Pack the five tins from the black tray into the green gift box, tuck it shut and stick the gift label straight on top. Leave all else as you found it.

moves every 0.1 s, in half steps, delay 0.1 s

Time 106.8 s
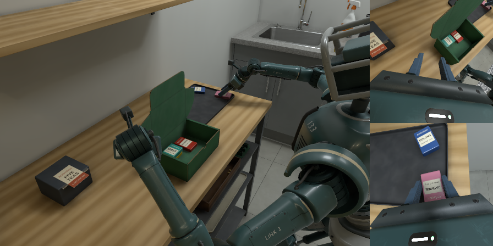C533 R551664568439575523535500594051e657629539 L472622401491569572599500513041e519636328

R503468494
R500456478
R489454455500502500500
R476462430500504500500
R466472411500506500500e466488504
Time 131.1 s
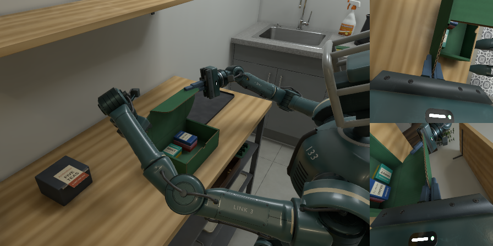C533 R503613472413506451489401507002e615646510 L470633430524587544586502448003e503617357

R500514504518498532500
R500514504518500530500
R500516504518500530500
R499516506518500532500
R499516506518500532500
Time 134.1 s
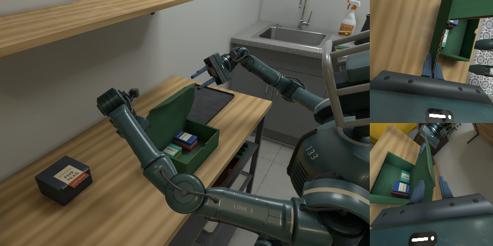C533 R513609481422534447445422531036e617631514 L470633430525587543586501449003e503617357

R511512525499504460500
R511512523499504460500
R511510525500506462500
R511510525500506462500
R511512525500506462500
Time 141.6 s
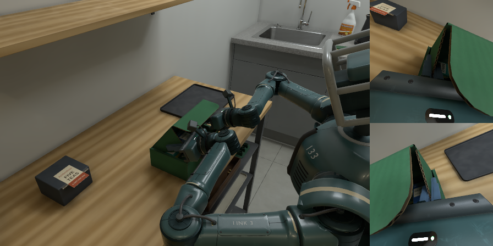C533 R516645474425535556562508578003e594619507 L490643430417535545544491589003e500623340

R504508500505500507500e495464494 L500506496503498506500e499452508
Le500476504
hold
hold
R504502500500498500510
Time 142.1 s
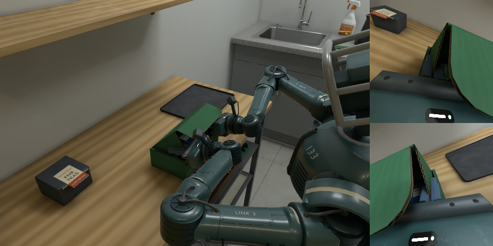C533 R516646473423529557561509578003e593614506 L490644430416529546545491589003e501617340

R506500499502496498513
R512498497504492496500
R517494492505490493509 L498502500500498500500
R536488480502488486500
R551482470496486478500e529468509
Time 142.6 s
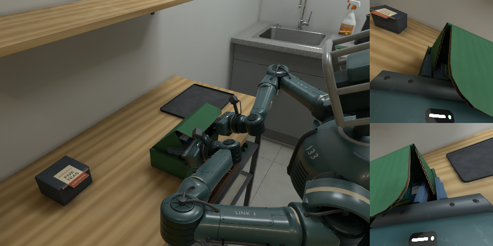C533 R520645472421531553557504582021e597612508 L490644430416530545544491589003e501617340

R555478468491488473500
R551482470488490469495
R540488477486492467500
R530494484484492468496
R527494487482494468500
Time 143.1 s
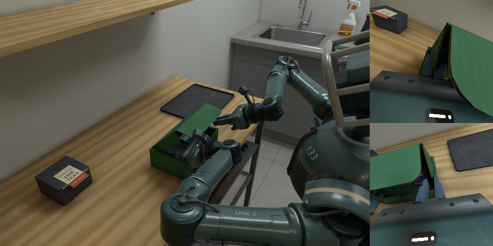C533 R533640464428556540548499588012e604604510 L490644430416529545544490589003e501617340

R526490485484492470497
R526482481489486477500e522478501
R524474477492482487500
R521466473498476498500
R517460470503470508497
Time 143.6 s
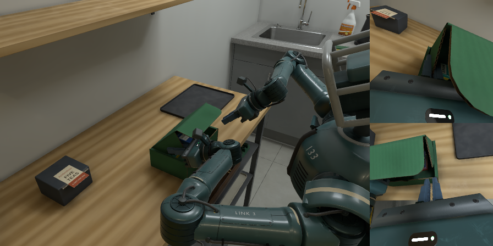C533 R539635459437573525537500593007e611600511 L490644430416529545544490589003e501617340

R505458469503468512500
R490462467504468514500
R470468465502466514500
R454476465500464514500
R442482464499466512500e484514500
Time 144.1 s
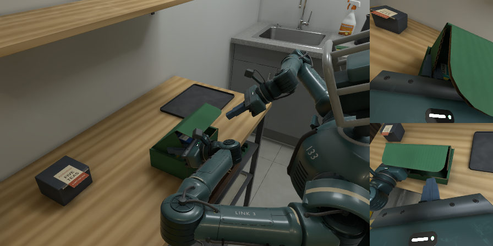C533 R537625450424565505507501600000e614601512 L490644430416529545544490589003e501617340

R433484463499466512500e475512497
R431486462497464512500e471518495
R433486463498466514500e471518495
R446488470499472512500
R464492480499480508500
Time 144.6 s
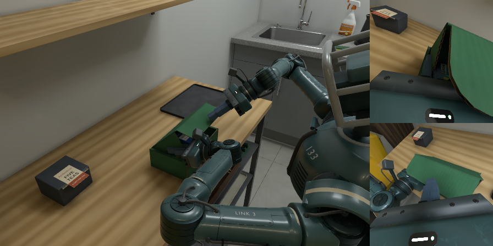C533 R519621441419555480476500597000e606605510 L490644430416529545544490589003e501617340

R481496490
hold
hold
hold
hold
R498506502500498500500
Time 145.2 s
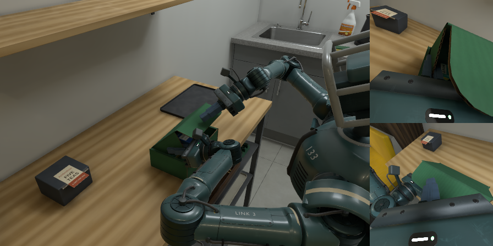C533 R516620439419553475470500595000e605606510 L490644430416529545544490589003e501617340

R494512503 L500502500500500500510
R492516503500498500500 L500502498498502500505
R494516503500496500500 L502498496496504502508
L509494493494508503500
R498504502 L517492488490510499515
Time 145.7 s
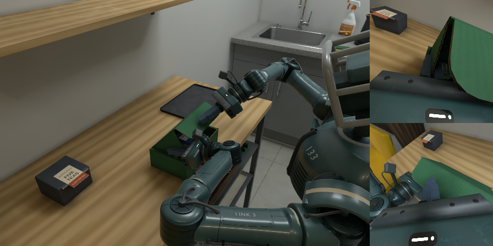C533 R514623439420553472467500595000e605608511 L491643429417530547547493588015e500617338

L536486476485512492500
L551478468482514486500e502464466
L544476463483514478500
L528480465487514471504
L506486467488514467500
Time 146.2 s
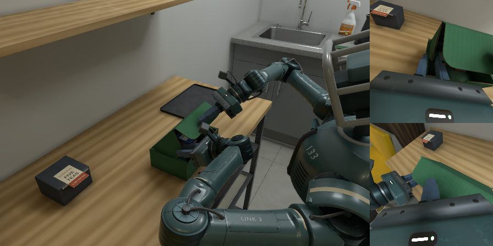C533 R514623439420553472467500595000e605608511 L500639421429548551557497582025e502609328

R500502500 L493490471492514465500
L485490472494514464500
L484490470494514464503
L486488469492514465500
L487488471492514465503
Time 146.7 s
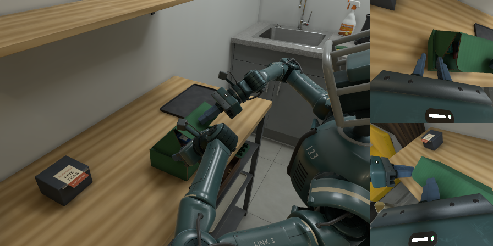C533 R514623439420553472467500595000e605608511 L497636412456571554565484575028e506609310

L487488473494514466500
L485488478498516468504
L482488486503520472500
L479488496507522475507
L474488505514524478500
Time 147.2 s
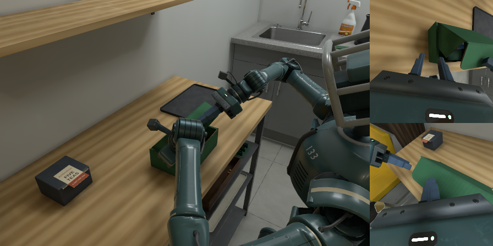C533 R514623439420553472467500595000e605608511 L493632408486580559569465563042e508611304

L471488509518526482506
L471486511518528484500
L473486513520528484506
L473486511520528482500
L471486511518526482507e486514534
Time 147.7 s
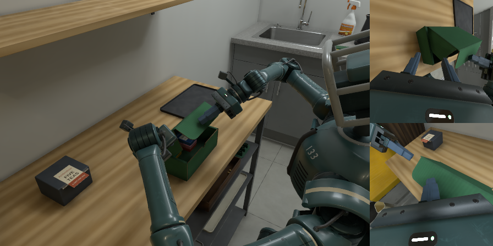C533 R514623439420553472468500595000e605608511 L485628411516568572574444537054e506617308

L470492518516526484500e486512540
L469502526517524486508
L466518540511520487500
L462532557507516489509
L463546569505512491500
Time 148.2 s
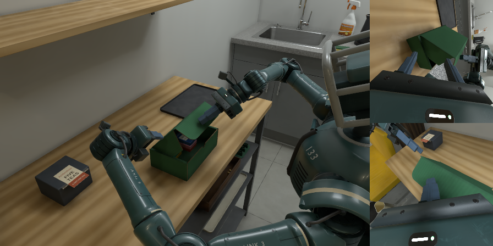C533 R514623439420553472468500595000e605608511 L476630420540555573571431514077e501621325

L466552576501510494503
L489546584500506498500
L514538585500504500500
L524526568500500500500
L524514550
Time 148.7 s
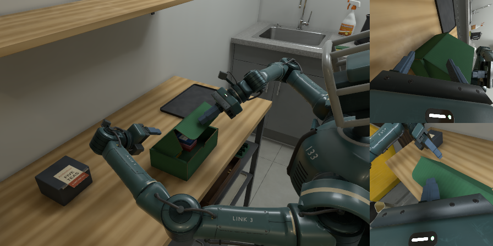C533 R514623439420553472467500595000e605608511 L476641440546553571569428509080e501624348

L515506526
hold
hold
hold
R498498504499500506500 L504500502
R499498506495498511500 L508498503
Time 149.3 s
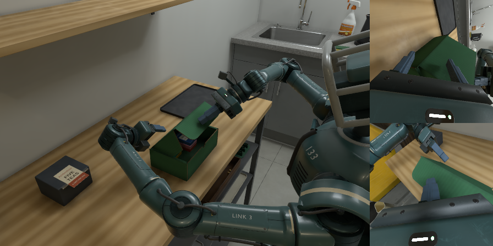C533 R514623439419552472467500595000e606609511 L478642444546553571569428509080e501625349

R498498504497498508500 L517498504500502500500
L523498505
L521500504
R500502500498502502500 L512500503
R500512500497502506500 L508504501
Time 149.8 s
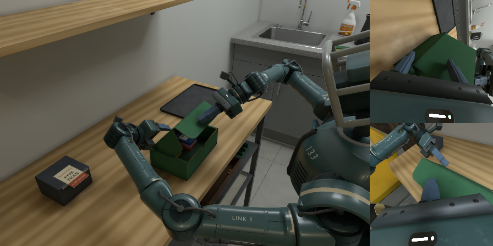C533 R514623440417548471467500594000e607611512 L482641445546553571569428509081e501626347

R502522500495500513500 L504508502
R500530500494500515500 L502510500
R500534500494500515500 L502512500
R498534500494500515500 L502512500
R496536502494500515500 L500514500
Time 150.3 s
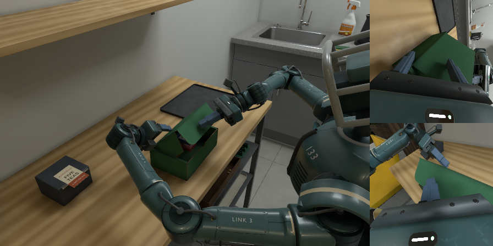C533 R515629440412536469467500594000e611621514 L483643445546553571569428508080e501627346

R491538505495500513500e510540501 L500516500
R489536505497500508500 L500518500
R489528505 L502514500
R491522505 L502514500
R494522503500502500500 L502514500498502498500
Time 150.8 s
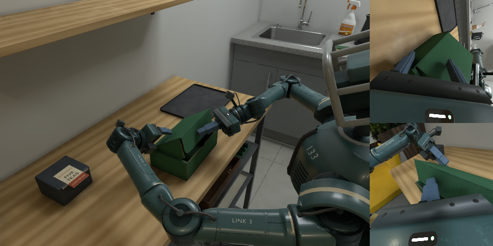C533 R514637441409527468466500594000e613629514 L482646445546553572570429508081e501628346

R496528500 L502518498
R498530500 L502520500
R500528500 L504522498
R500524500 L504520500
R500520500 L504520500
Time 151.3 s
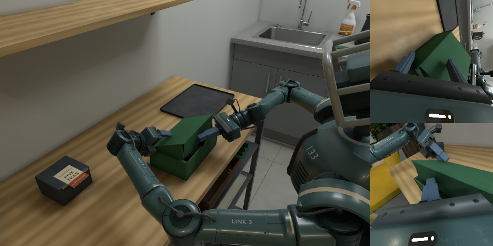C533 R515643440409527468466500594000e614634513 L482648445546553572570429508081e501630346

R500512500 L504518500
R500506500 L504516500
hold
hold
R494502503 L504514500
